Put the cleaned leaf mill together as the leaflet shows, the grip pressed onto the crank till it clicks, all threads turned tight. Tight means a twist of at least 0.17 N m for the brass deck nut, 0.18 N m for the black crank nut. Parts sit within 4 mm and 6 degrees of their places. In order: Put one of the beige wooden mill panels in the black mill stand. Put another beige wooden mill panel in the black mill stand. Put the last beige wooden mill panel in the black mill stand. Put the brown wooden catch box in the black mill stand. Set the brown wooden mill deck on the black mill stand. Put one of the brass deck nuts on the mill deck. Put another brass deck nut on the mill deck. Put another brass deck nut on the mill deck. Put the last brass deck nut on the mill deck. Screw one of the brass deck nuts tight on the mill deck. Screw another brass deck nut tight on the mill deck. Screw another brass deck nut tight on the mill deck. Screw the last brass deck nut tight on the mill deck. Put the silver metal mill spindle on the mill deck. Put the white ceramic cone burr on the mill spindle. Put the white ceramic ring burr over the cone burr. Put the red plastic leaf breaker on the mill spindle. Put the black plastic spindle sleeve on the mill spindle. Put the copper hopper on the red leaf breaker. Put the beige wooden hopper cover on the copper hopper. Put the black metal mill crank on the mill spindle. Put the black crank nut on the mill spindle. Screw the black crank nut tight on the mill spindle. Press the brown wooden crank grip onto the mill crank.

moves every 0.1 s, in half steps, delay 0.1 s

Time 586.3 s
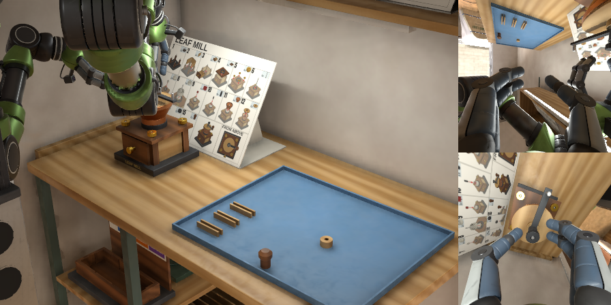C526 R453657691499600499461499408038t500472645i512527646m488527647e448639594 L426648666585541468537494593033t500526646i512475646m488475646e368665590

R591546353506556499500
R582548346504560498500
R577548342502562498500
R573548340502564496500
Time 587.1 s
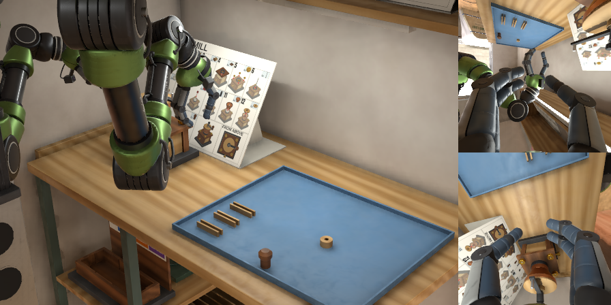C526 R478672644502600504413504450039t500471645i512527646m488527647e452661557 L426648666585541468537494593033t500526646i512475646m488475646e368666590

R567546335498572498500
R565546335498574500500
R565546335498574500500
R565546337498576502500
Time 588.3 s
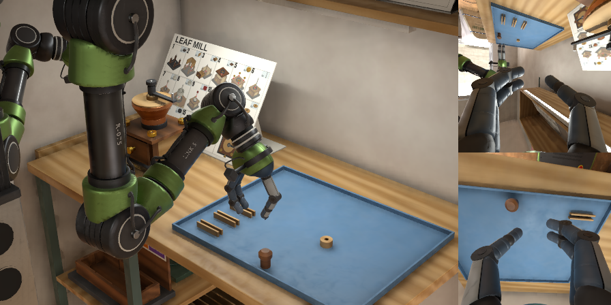C526 R509694571498600503423497563039t500471645i512527646m488527647e441666520 L426648666585541468537494593033t500526646i512475646m488475646e368666590

R523556446500530502500
R510544475
hold
hold
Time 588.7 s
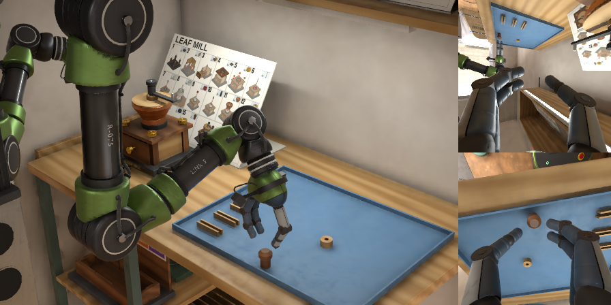C526 R513702562497600504434495575039t500471645i512527646m488527647e439666520 L426648666585541468537494593033t500526646i512475646m488475646e368666590

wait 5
R498500498
R498500500
hold
hold
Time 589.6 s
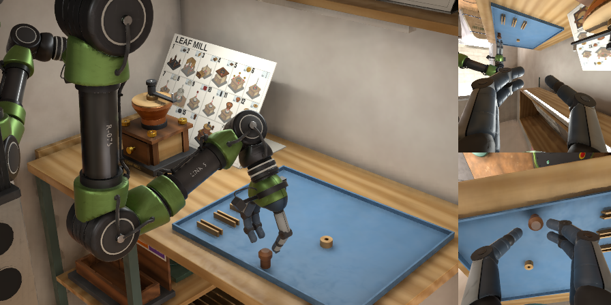C526 R513703562497600503435496576039t500471645i512527646m488527647e439666519 L426648666585541468537494593033t500526646i512475646m488475646e368666590

hold
R498510498500502500500
R498522498
R498534498
R498536498
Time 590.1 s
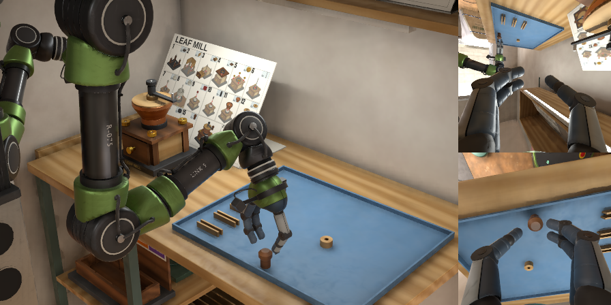C526 R513705562497600503435496576039t500471645i512527646m488527647e439666519 L426648666585541468537494593033t500526646i512475646m488475646e368666590

R498532498
R498526498t500504500i500496500m500496500
R498516500500500500500t500505500i500495500m500495500
Rt500505500m500495500
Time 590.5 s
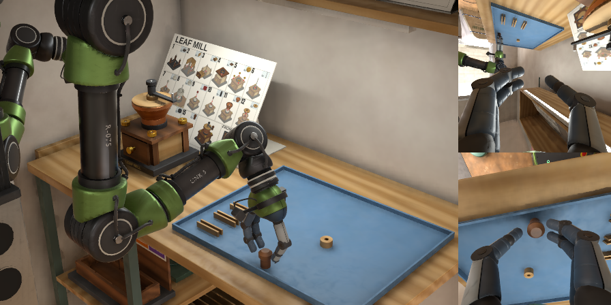C526 R513710562497600503435496576035t500473645i512525646m488526647e438666519 L426648666585541468537494593033t500526646i512475646m488475646e368666590

Rt500505500i500495500m500495500
R500500498t500505500i500495500m500495500
R500500498t500503500i500498500m500498500
Rt500506498i500496499m500495499
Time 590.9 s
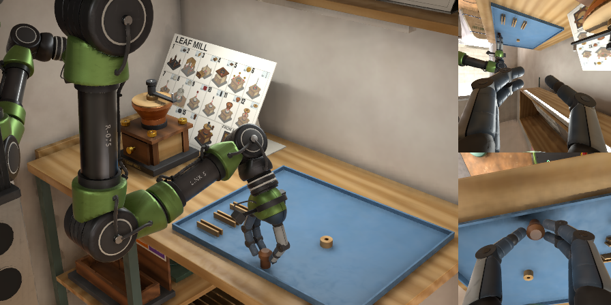C526 R513710563497600503435496576025t500479646i512520647m488521647e438666519 L426648666585541468537494593033t500526646i512475646m488475646e368666590

Rt500511496i500492497m500492497
Rt500512495i500491497m500490497
Rt500512496i500490497m500489497
hold
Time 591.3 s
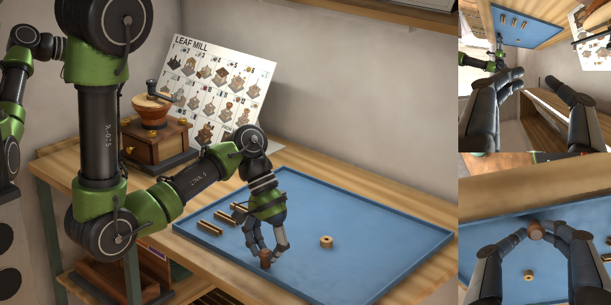C526 R513711562497600503435496576022t500481644i512519646m488520646e438666519 L426648666585541468537494593033t500526646i512475646m488475646e368666590

hold
R498478500500498500500
R495456509500494500500
R486440542500480498500
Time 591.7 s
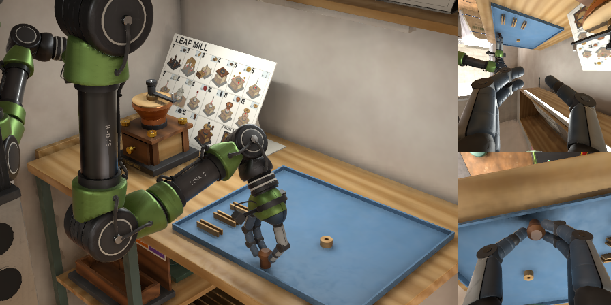C526 R513709563497600503435496576021t500481645i512519646m488519647e438666519 L426648666585541468537494593033t500526646i512475646m488475646e368666590

R473436579500468498500
R459438616500454496500
R447438642502448498500
R438440656502444498500
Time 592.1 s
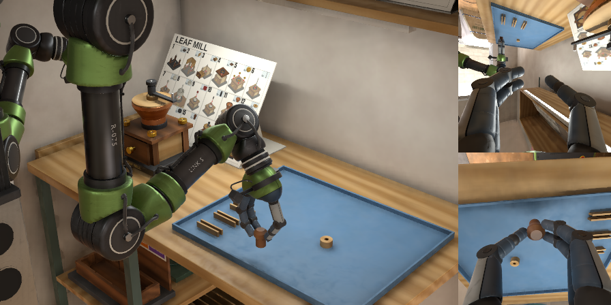C526 R509700575498600502423497564021t500481645i512519646m488519647e444666522 L426648665585541468537494593033t500526646i512475646m488475646e368666590

R433440663502444498500
R427438664502444500500
R425436662504446500500
R423434660504446502500
